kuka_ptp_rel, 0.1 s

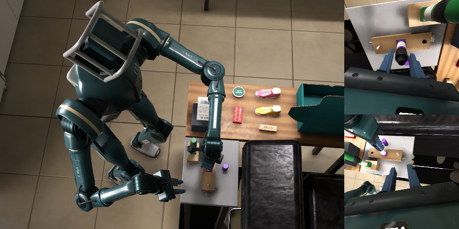R joints 29 37 -12 121 -119 92 -7, 476 -186 1001, 46 47 -76, 72 -69 1, 26. L joints 81 7 -88 69 -99 88 -109, 512 -12 907, 0 0 -100, -15 99 0, 37. Torso joints 402. Base. Camera 727 -550 2691, -24 33 -91, 84 54 -3

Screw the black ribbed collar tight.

L: PTP_REL {A1 -0.37, A2 0.16, A3 0.53, A4 0.15, A5 -0.38, A6 0.11, A7 12.29}
